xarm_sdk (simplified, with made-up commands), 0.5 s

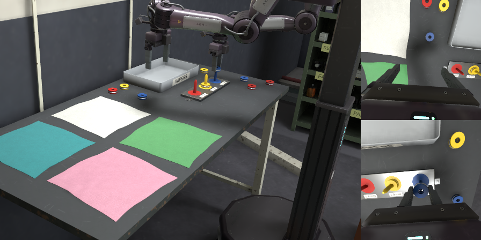R 456 -144 79, 0 0 -100, 0 -100 0, 38. L 523 266 185, 0 0 -100, 0 -100 0, 110. Base. Camera -303 1568 671, 43 -80 -43, -86 -51 8
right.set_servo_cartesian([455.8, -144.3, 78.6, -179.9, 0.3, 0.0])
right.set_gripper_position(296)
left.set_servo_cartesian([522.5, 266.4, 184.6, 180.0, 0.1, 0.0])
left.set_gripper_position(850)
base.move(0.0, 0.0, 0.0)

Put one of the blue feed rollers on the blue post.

right.set_servo_cartesian([456.3, -144.4, 65.5, -179.9, 0.2, 0.0])
right.set_gripper_position(229)
left.set_servo_cartesian([522.5, 266.3, 184.6, 180.0, 0.1, 0.0])
base.move(-0.2, 0.2, 0.0)
